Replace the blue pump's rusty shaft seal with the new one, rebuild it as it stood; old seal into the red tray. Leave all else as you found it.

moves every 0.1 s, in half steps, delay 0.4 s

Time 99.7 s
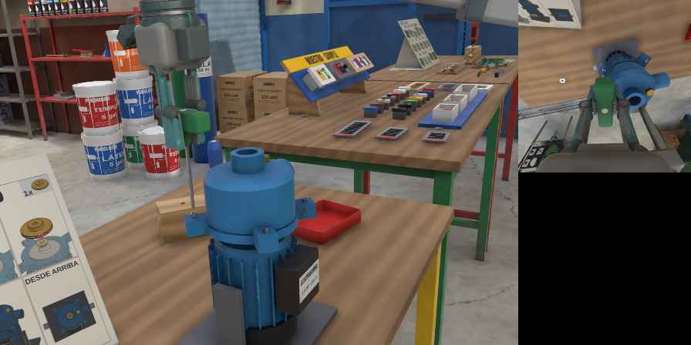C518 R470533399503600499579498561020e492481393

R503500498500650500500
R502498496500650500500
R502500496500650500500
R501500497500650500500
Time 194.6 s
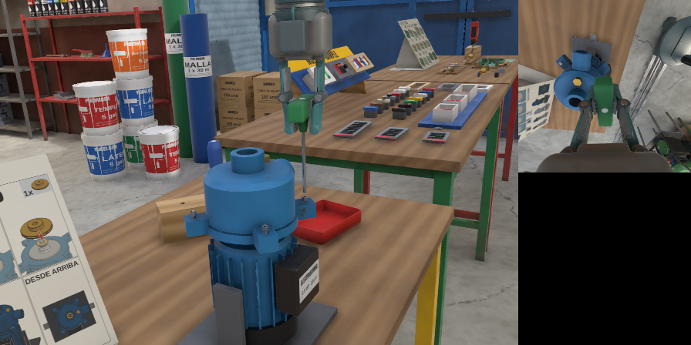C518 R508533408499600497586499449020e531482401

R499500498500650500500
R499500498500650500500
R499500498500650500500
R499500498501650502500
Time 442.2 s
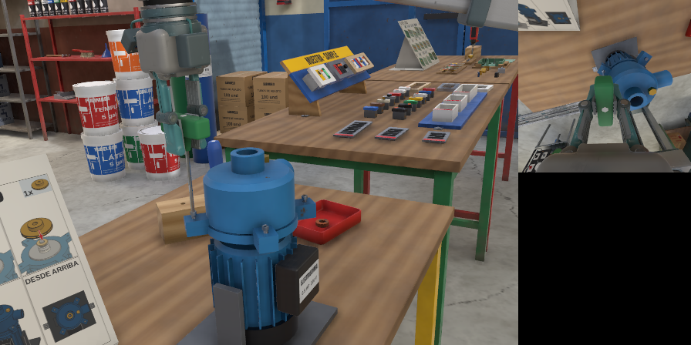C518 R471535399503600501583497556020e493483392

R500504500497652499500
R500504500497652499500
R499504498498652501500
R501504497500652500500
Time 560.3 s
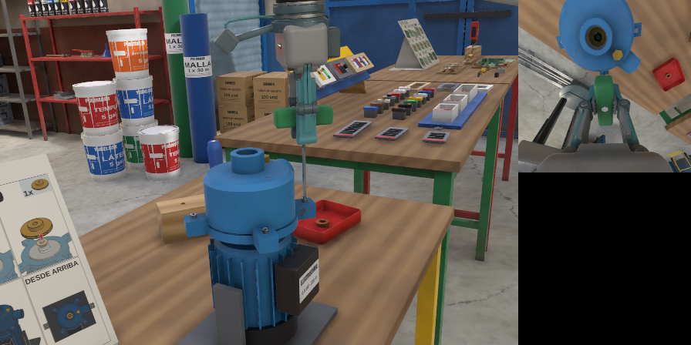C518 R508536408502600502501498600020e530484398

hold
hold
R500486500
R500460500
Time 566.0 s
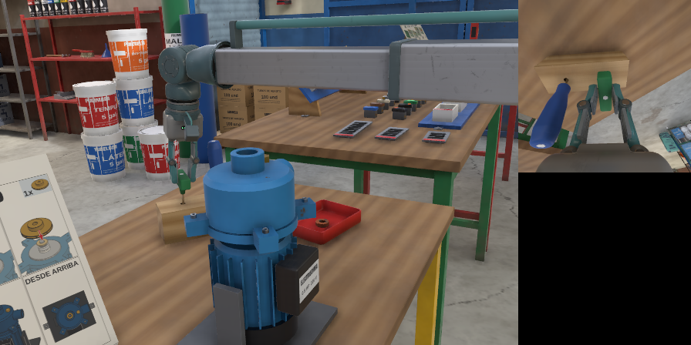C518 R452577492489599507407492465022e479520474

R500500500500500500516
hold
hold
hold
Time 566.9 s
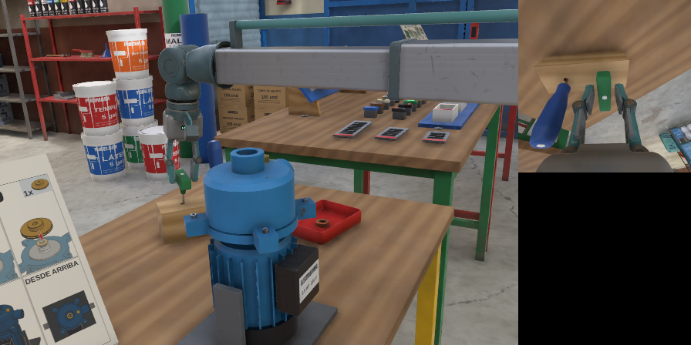C518 R452577492489599507407492465038e479520474

R500448500
R500418500
R502402499501500502500
R505394497
R514394489500500500510
R542404473497500495500
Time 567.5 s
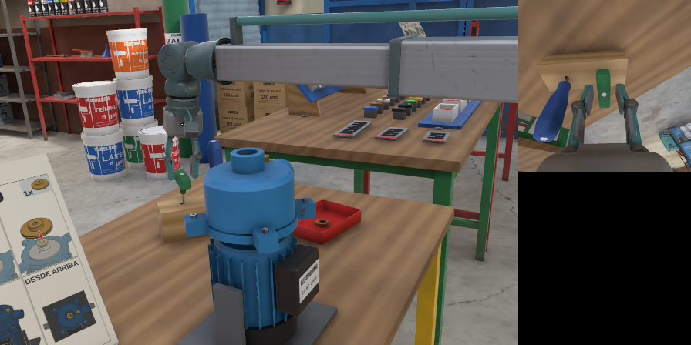C518 R452572492488599508407492465038e479514474

R571420451494500490518
R593434438489500486500
R599444435488500484512
R587456442489500486500
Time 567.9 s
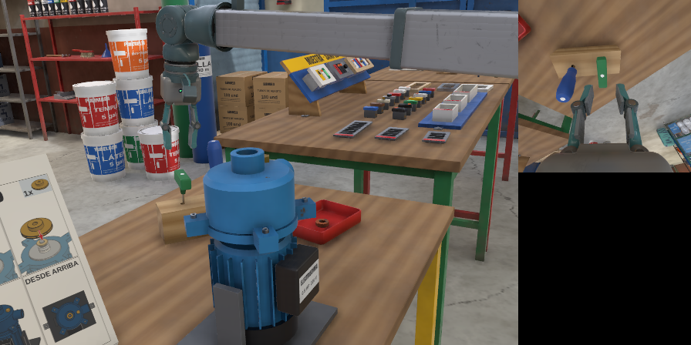C518 R453554491488599508407492465038e481498472

R567468456493500488500
R539480472
hold
hold
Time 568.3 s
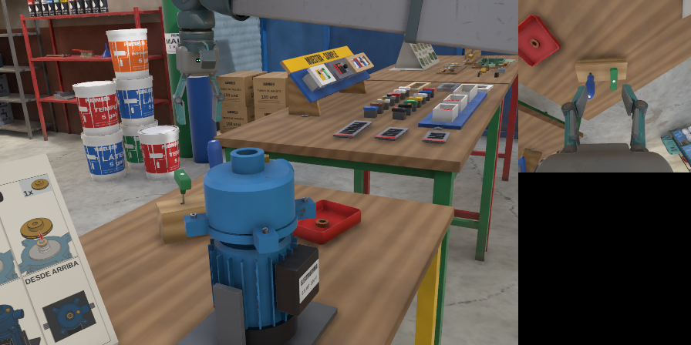C518 R468542481496600503406497465060e492488465

hold
hold
hold
hold
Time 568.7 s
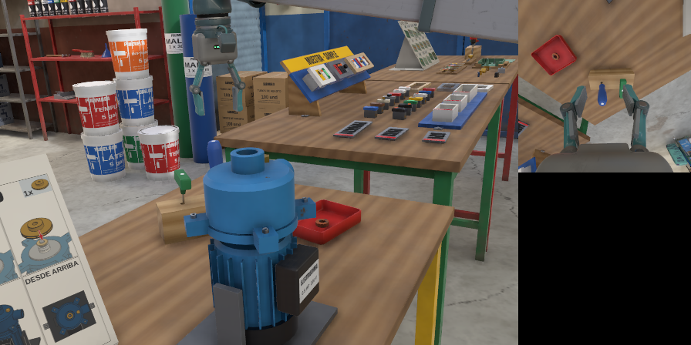C518 R475539477500600501406500465060e496486463

hold
hold
hold
hold
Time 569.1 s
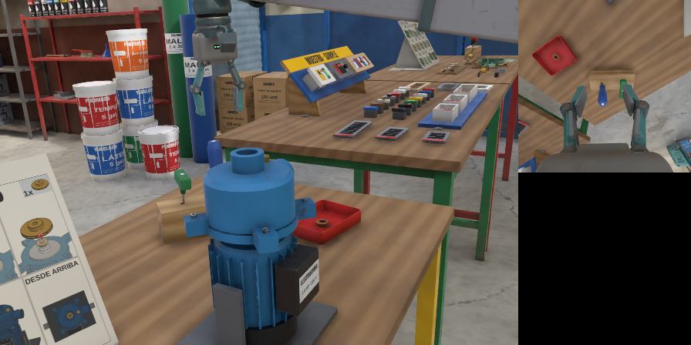C518 R475539477500600500406500465060e495486463

hold
hold
hold
hold
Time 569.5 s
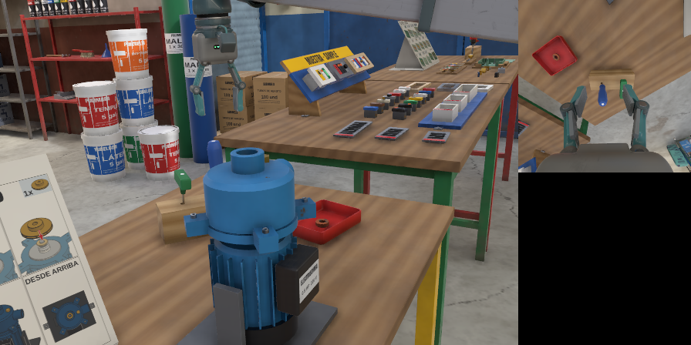C518 R475539477500600500406500465060e495486463

done
